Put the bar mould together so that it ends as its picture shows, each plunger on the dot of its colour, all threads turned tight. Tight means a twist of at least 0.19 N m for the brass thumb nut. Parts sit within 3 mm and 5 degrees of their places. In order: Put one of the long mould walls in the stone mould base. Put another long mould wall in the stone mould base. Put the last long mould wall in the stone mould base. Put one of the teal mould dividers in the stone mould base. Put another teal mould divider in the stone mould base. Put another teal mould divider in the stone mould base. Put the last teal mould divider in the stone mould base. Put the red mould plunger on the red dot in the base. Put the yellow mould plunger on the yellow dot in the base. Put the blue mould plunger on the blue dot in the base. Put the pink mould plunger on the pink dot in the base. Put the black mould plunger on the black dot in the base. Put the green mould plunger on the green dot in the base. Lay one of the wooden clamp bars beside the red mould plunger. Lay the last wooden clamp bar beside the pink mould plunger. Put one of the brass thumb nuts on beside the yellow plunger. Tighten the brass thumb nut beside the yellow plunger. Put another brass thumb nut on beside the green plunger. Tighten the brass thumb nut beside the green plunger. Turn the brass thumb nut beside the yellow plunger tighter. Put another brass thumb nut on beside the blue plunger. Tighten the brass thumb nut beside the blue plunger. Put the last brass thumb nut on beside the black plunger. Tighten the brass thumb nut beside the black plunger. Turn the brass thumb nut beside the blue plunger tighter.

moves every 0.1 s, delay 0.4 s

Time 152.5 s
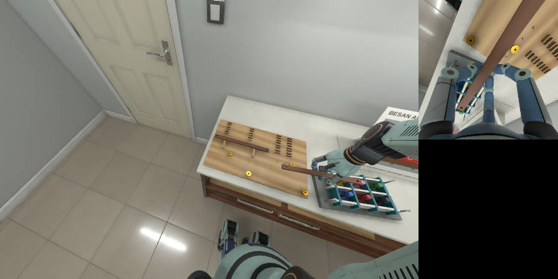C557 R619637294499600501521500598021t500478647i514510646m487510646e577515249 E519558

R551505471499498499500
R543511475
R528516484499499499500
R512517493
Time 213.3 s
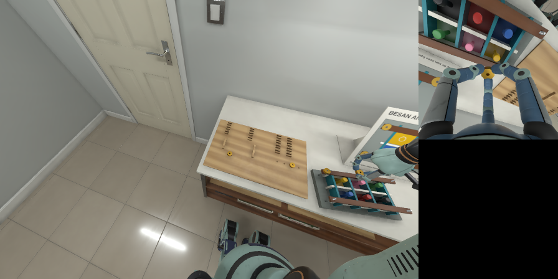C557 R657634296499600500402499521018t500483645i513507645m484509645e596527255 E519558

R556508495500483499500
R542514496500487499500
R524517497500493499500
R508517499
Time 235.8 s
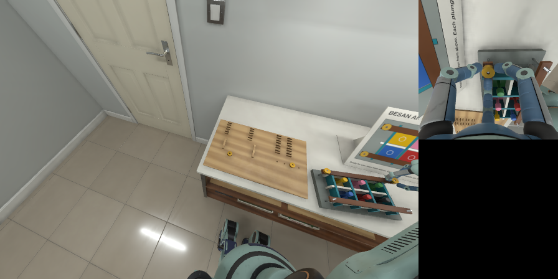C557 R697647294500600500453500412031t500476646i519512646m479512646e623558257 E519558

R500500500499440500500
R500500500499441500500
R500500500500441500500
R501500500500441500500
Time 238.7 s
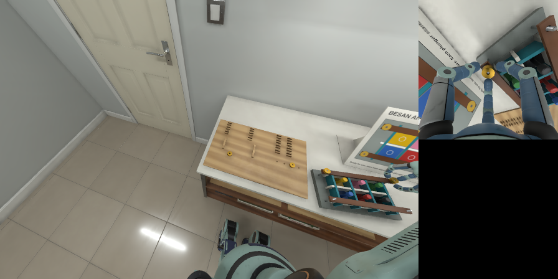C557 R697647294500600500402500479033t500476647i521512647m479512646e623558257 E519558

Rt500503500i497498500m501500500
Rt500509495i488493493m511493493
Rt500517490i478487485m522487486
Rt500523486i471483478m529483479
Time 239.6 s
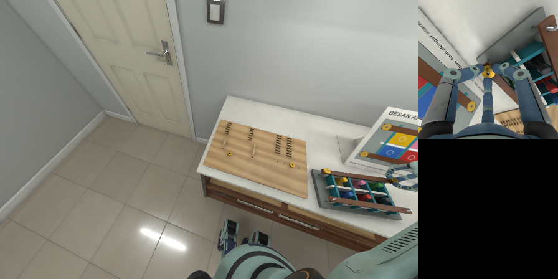C557 R697647294500600500402500479018t500483646i514509646m484508646e623558257 E519558

R500499500501555500500
R500499500501555500500
R500499500500556500500
R500500500500557500500
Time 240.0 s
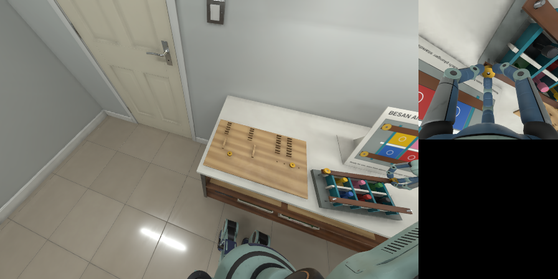C557 R697647294500600500405500532018t500484646i514509647m485508646e623558257 E519558

R500500500501557500500
R500499500501555500500
R500499500500555500500
R500500500500556500500
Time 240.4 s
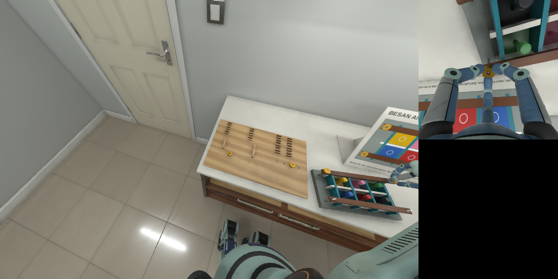C557 R697647294500600500459500591018t500484646i514509647m485508646e623558257 E519558

R501499500501557500500
R501499500501556500500
R501500500500555500500m527487482
R500499500500555500500
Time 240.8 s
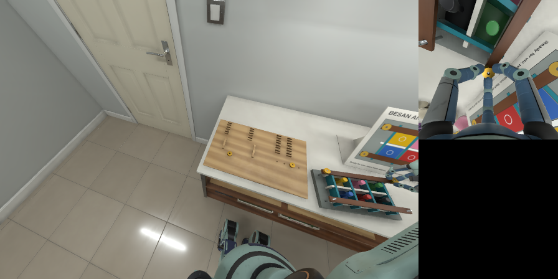C557 R697647294500600500540500592018t500483646i514508647m485508646e623558257 E519558

R500499500500556500500
R501500500501555500500
R501499500501555500500
R501499500500555500500
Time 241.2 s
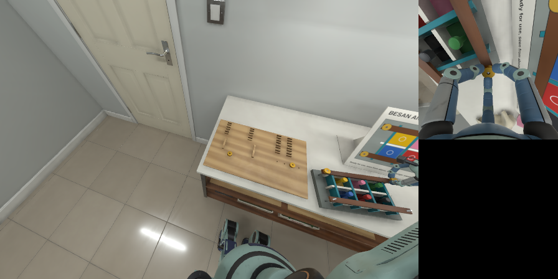C557 R697647294500600500595500532018t500483646i515508647m485508646e623558257 E519558

R501500499500555500500
R500499499500556500500
R500499499500555500500
R501500499500556500500
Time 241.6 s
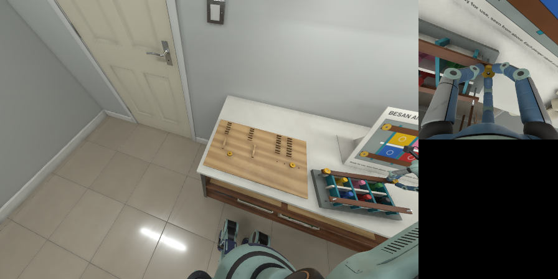C557 R697647294500600500587501451018t500483646i515508647m485508646e623558257 E519558

R500499499500555500500
R500499499500557500500
R500500499500555500500
R500499499500556500500
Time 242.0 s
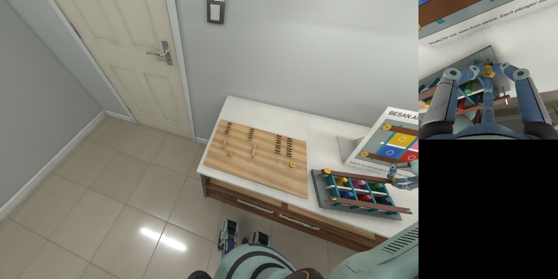C557 R697647294500600500524500403018t500483646i515508647m485508646e623558257 E519558

R500499499500543500500
R500499499500520500500
R500499499500505500500
hold
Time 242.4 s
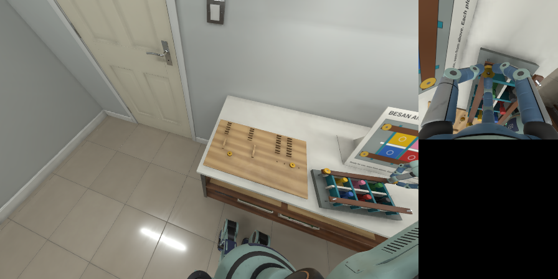C557 R697647294500600500443500418018t500483646i515508647m485508646e623558257 E519558

hold
R500499499500498500500t500511495i484491491m515494493
R500499499500497500500t500501500i499500500m501500500
R500500499500496500500t500498500i502501500m498501500
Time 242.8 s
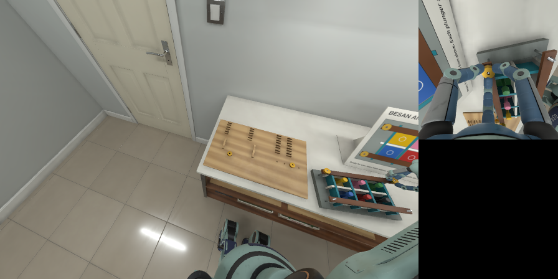C557 R697647294500600500422500437018t500483646i514508647m485508646e623558257 E519558

R500500499500492500500t500496500i503502500m497502500
R500500500500474500500t500494499i507503499m496503499
R500500500500454500500t500494500m495504500
R500500500500443500500t500497500i504502500m497502500
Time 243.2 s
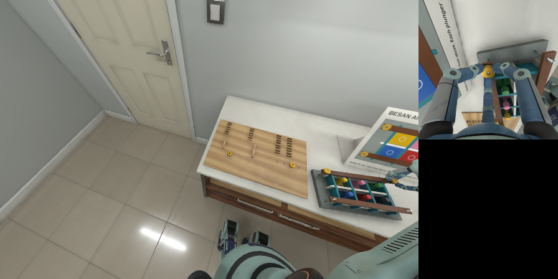C557 R697647294500600500424500435022t500481647i516509647m483509647e623558257 E519558

R500500500500441500500m499501500
R500500500500441500500
R500500500499442500500
R500500500499442500500
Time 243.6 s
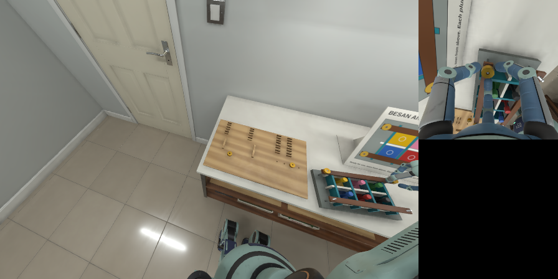C557 R697647294500600500472500404034t500475646i522512646m478512646e623558257 E519558

R500500501500441500500
R500500500500442500500
R500500500500442500500
R500500500500442500500
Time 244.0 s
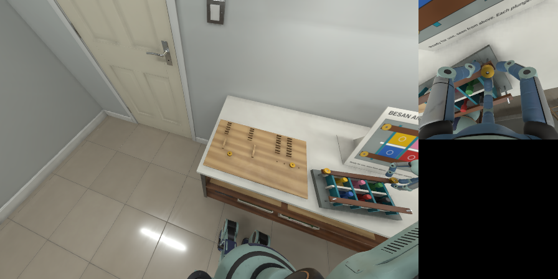C557 R697647294500600500557500418034t500475646i522512647m478513646e623558257 E519558

R500500500500441500500
R500500500499442500500
R500500500499442500500
R500500500499441500500
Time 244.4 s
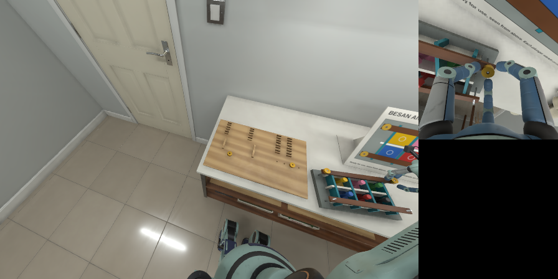C557 R697647294500600500600500491034t500475646i522512647m478513646e623558257 E519558

R500500500500446500500
R500500500500465500500
hold
R500500500500498500500
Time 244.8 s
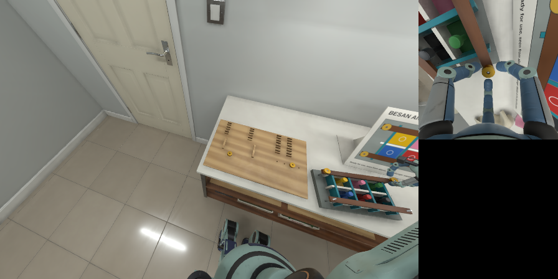C557 R697647294500600500572500569034t500475646i522512647m478513646e623558257 E519558

hold
hold
Rt500504500i496498500m503498500
hold
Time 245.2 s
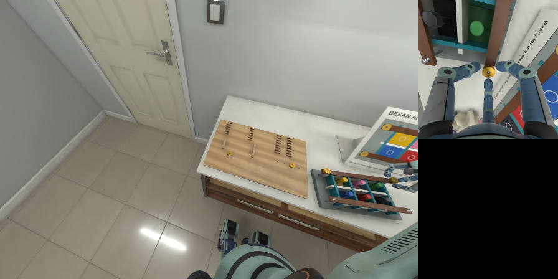C557 R697647294500600500547500588034t500475646i522512647m478513646e623558257 E519558

Rt500504500i496498500m503498500
Rt500504500i496498500m504498500
Rt500504500i496498500
Rt500504500i500500499m504498500
Rt500499500i500500499m504498500
Rt500501500i498499499m499500500
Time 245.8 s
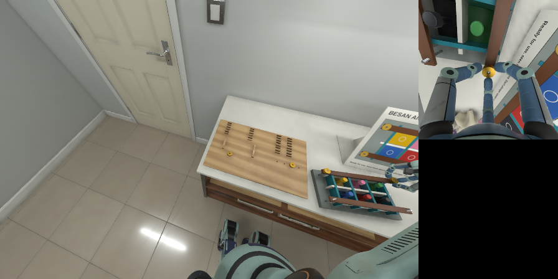C557 R697647294500600500547500588026t500480646i518511647m481511646e623558257 E519558

Rt500509496i487492494m510494495
Rt500517492i479488489m518489489
Rt500517492i478487488m519489488
R500500500t500517492i479488488m519489488
R500500500500508500500t500517491i479488487
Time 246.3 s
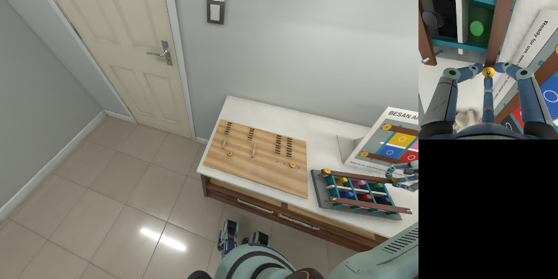C557 R697647294500600500547500588021t500482647i517510646m485509646e623558257 E519558

R500500500500522500500i478487487m520488487
R500500500500532500500
R500500500500536500500
R500500500500536500500t500519490i476486485m522486485
R500500500500536500500t500521488i473485482m524484483
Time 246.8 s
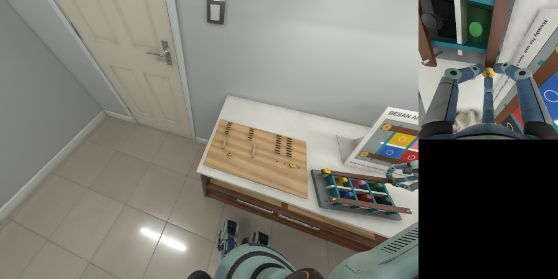C557 R697647294500600500555500584019t500483646i516509646m486509646e623558257 E519558

R500500500501528500500
R500500500500513500500t500522487i472484481m525484481
R500500500500503500500
hold
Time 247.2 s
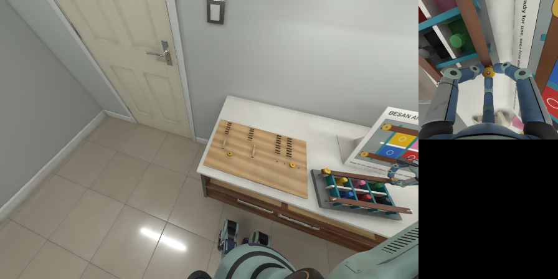C557 R697647294500600500590500544018t500483646i516509646m486509646e623558257 E519558

Rt500517491i479488487m518487488
Rt500515492i480489488m517487489
hold
R500500500500505500500t500516492
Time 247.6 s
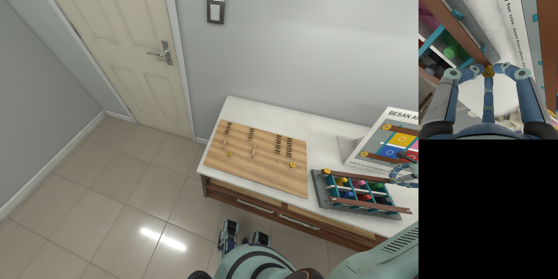C557 R697647294500600500596500527018t500484646i516509646m486509645e623558257 E519558

R500500500500515500500
R500500500500521500500
R500500500500522500500
R500500500500518500500
R500500500500509500500
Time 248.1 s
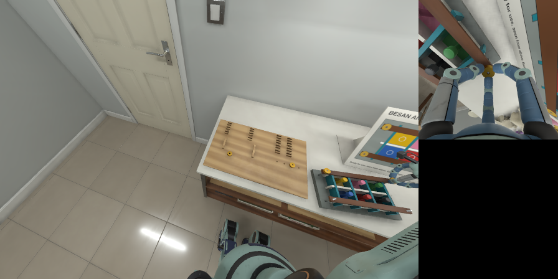C557 R697647294500600500598500521019t500483646i516509646m486509646e623558257 E519558

hold
Rt500517491i479487487m518486488
Rt500520489i477486485m521485485
Rt500522488i474485483m523483483
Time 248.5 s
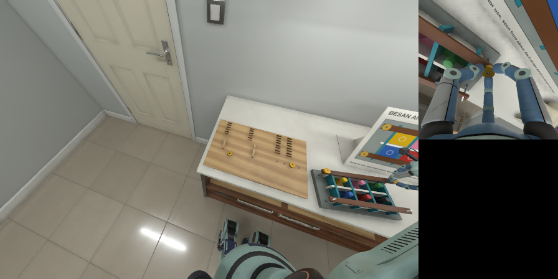C557 R697647294500600500600500493019t500483646i516509646m486509646e623558257 E519558

Rt500523487i473484481m524483482
R500499500500505500500
R500499500500514500500
R500500500500521500500t500520489i476486484m521484484
R500500500500523500500t500516492i481489489m516486489
R500499500500518500500
hold
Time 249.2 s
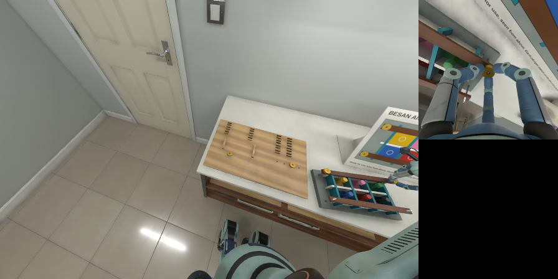C557 R697647294500600500599500487018t500483646i516509646m486509645e623558257 E519558

Rt500518491i479488488m517485488
Rt500520489i476487485m520484485
Rt500522487i474485482m522482483
R500500500500501499500t500523487i473484481m523482482
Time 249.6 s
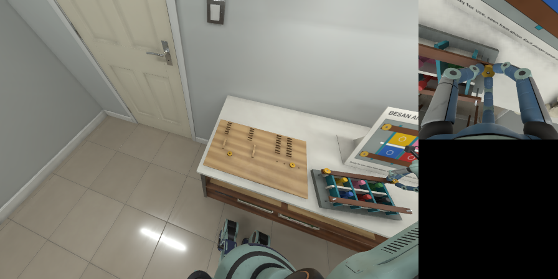C557 R697647294499600500592500460019t500483646i516509646m486509645e623558257 E519558

hold
R500499500500500500500
R500500500500505500500
R500500500500515500500
R500499500500521500500
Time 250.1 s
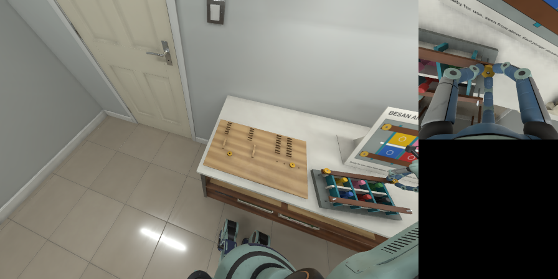C557 R697647294500600500591500459018t500483646i515509646m486509645e623557257 E519558

R500499500500523500500t500521489i476486485m520482485
R500499500500519500500t500517491i480488488m516484488
Rt500520489i477487486m519483486
Rt500522487i474486482m521481483
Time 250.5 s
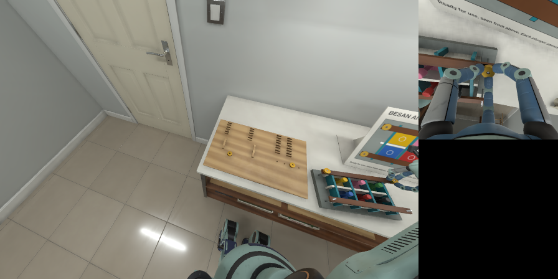C557 R697647294500600500583500444018t500483646i515508646m486509645e623558257 E519558

Rt500523487i473485482m522481482
hold
hold
Rm522480482
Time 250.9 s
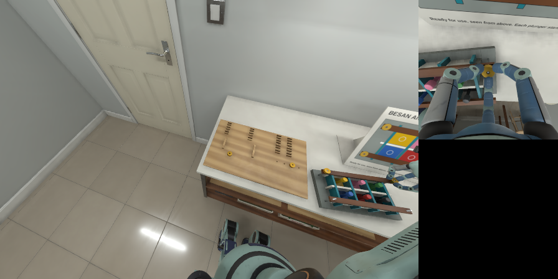C557 R697647294500600500572500431018t500483646i516508646m486509645e623558257 E519558

R500500500500502500500
R500500500500508500500
R500499500500515500500
R500499501500519500500
R501500501500518500500
R501499500500511500500
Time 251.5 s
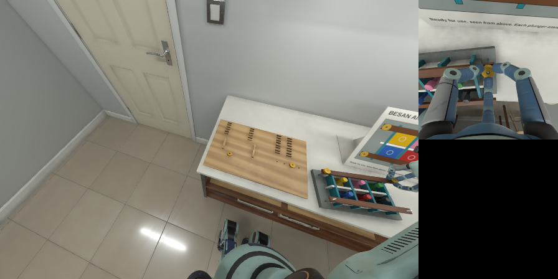C557 R697647294500600500569500428018t500483646i516508646m486508645e623558257 E519558

hold
hold
R500499501500508500500i473486482m521479482
R500500501500516500500
